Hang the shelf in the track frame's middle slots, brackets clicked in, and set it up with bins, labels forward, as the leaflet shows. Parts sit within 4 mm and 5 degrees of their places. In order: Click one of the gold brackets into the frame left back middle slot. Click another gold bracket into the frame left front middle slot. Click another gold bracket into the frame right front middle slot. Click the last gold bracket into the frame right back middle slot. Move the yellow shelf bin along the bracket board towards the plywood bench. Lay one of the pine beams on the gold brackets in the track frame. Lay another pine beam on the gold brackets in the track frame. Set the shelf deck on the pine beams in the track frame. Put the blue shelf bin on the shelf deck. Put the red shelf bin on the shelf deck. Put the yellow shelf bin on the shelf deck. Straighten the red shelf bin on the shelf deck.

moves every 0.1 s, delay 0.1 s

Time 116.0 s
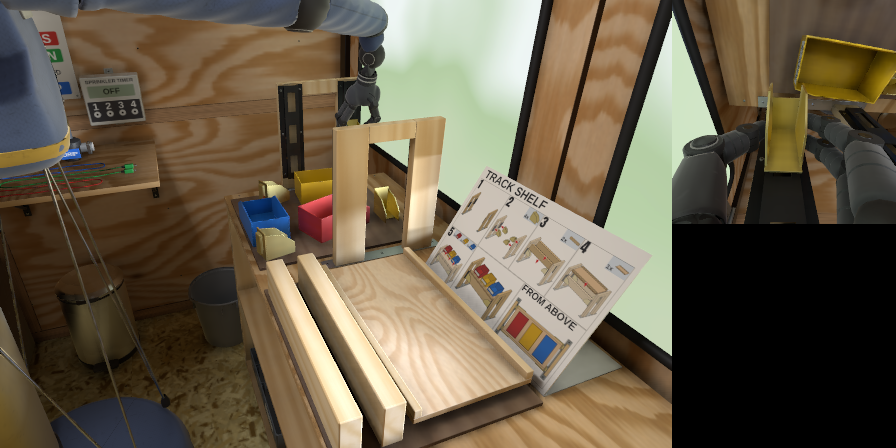C529 R512614621487595527407498463040t500470676i515532678m485532678e474512501

hold
R496499503501500500500
hold
R496499502
R497498499
R497496497
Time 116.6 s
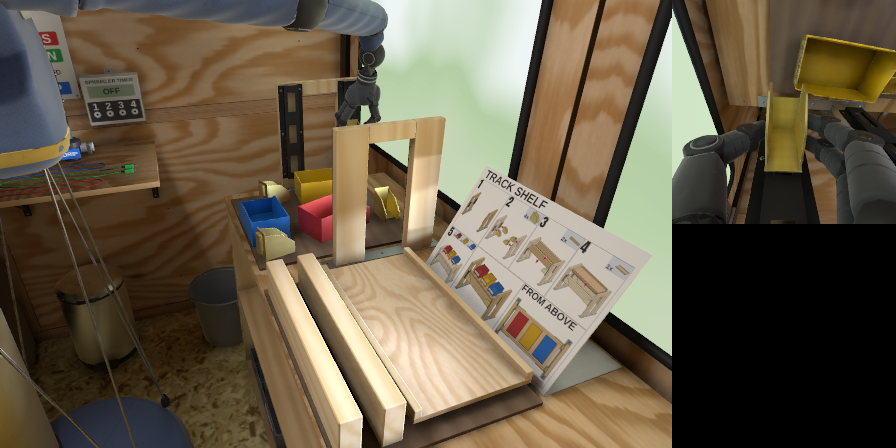C529 R512613621487595527407498463040t500470676i515532678m485532678e474512501

R497496500
R496497503
R495498503
hold
hold
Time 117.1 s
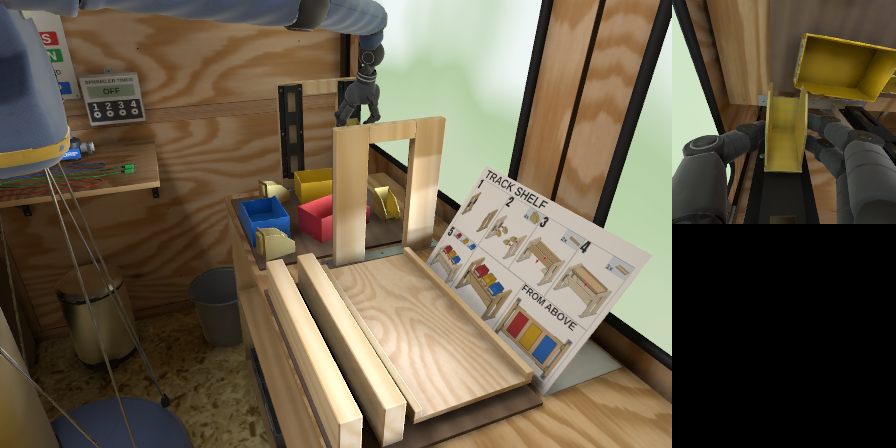C529 R512613621487595527407498463040t500470676i515532678m485532678e474511501

R498498499
R499497498
R498497500
R497497502
R496498502
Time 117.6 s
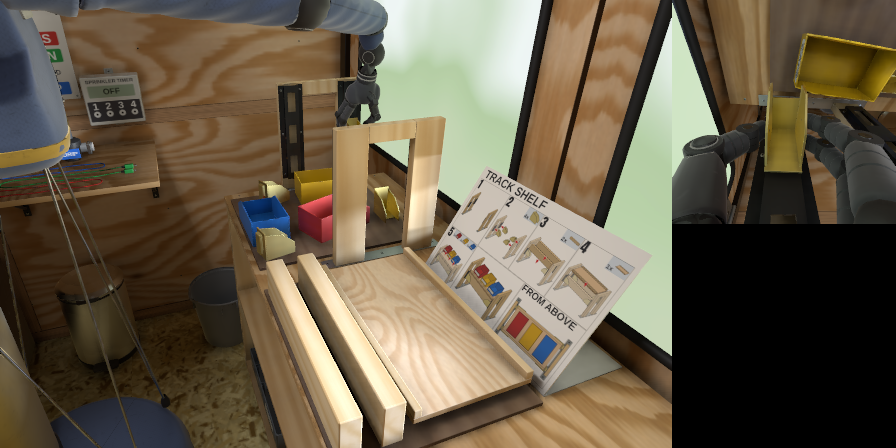C529 R512612621487595527407498463040t500470676i515532678m485532678e474511501

hold
Rt500530488
hold
hold
R496498501
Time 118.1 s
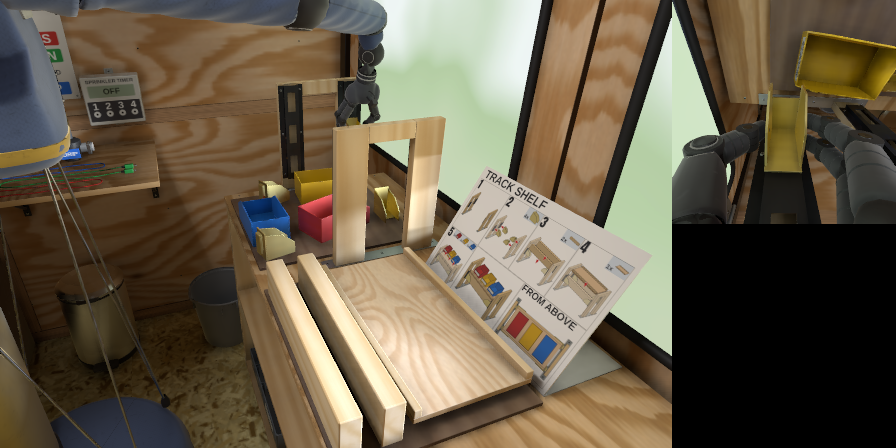C529 R512613622487595528407498463040t500470676i515532678m485532678e474511501

R495498504
R495498506
R494498507
R494498507
Rt500532487i500474492m500474492
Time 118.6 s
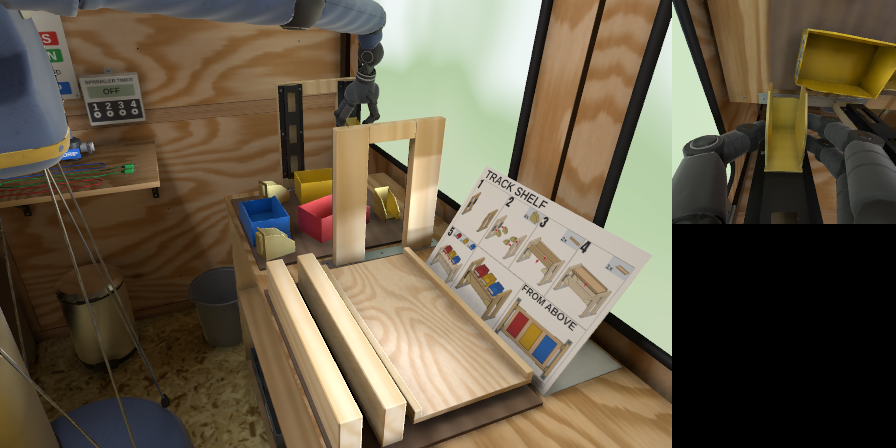C529 R511612623487595527407498463040t500470676i515532678m485532678e471511504

hold
hold
R496499502
R497499499
R498498496
